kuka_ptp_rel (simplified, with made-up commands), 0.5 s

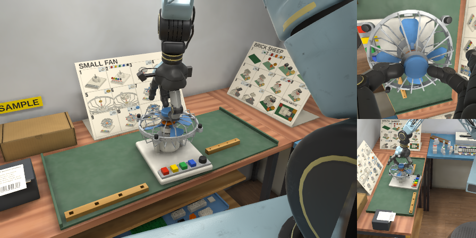R joints -9 35 -11 110 16 27 -14, 725 2 173, 16 1 -99, 99 1 16, 41, tips 0 -35 158, 30 100 174, 0 29 161, -30 100 174. Torso joints 570. Camera -49 235 566, 84 -29 -46, -32 -95 1

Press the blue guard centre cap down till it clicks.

GRIP(53.4)
SET_thumb({thumb_x 0.0, thumb_y -4.5, thumb_z 4.7})
SET_index({index_x 0.0, index_y 16.3, index_z -10.6})
SET_middle({middle_x 0.0, middle_y 7.4, middle_z 2.1})
SET_ring({ring_x 0.0, ring_y 15.9, ring_z -9.8})
